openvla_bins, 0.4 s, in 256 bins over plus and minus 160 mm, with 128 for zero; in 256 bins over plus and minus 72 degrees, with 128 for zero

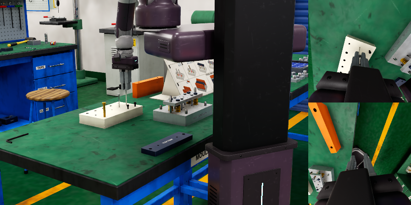R 496 -152 1815, 1 97 25, 96 5 -26, 26. L -114 -65 1786, 2 97 25, 90 9 -43, 8. Base. Camera 487, -2 -97 -25

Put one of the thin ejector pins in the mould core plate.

128 128 128 128 128 128 70 144 101 116 128 128 128 0 128 128 128
